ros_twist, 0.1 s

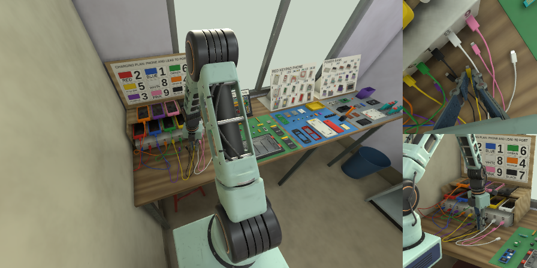R 505 -19 25, 7 -4 -100, -41 -91 0, 11. Base. Camera -5 109 709, 64 -22 -74, -32 -95 0

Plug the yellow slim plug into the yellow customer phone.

twist: {linear: {x: -0.002, y: 0.007, z: 0.100}, angular: {x: 0.00, y: 0.00, z: 0.00}}
gripper: {position: 0.000}
cmd_vel: {linear: {x: 0.000, y: 0.000}, angular: {z: 0.00}}
